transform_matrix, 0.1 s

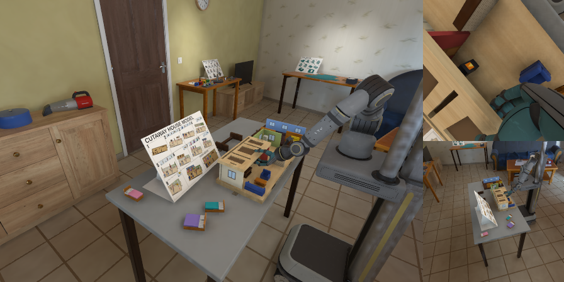R 438 252 111, 100 1 -1, -1 -5 -100, 30, tips 13 18 104, 20 61 105, 3 60 105. Base. Camera 112 1105 637, 51 -73 -46, -81 -58 2
matrix: 0.014 -0.007 1.000 0.438 -0.999 -0.051 0.013 0.252 0.051 -0.999 -0.007 0.111; gripper: 0.030; thumb: 0.013 0.018 0.104; index: 0.020 0.061 0.105; middle: 0.003 0.060 0.105
base: 0.000 0.000 0.000

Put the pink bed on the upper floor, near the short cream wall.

matrix: 0.014 -0.007 1.000 0.433 -0.999 -0.051 0.013 0.251 0.051 -0.999 -0.007 0.110; middle: 0.005 0.060 0.105
